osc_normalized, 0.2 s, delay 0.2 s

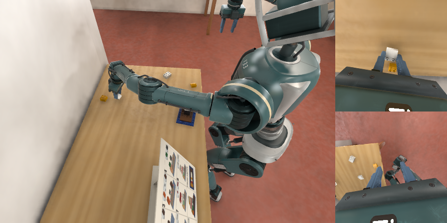R 360 -299 308, 1 0 -100, -72 -70 0, 50. L 667 279 48, 20 8 -98, -38 93 -1, 30. Base. Camera 1 650 815, 38 -48 -79, -77 -64 2

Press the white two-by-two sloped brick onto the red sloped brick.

[0.000, 0.000, 0.000, 0.000, 0.000, 0.000, 0.08, -0.272, -0.164, 0.080, -0.001, 0.000, 0.333, 1.00, 0.000, 0.000, 0.000]
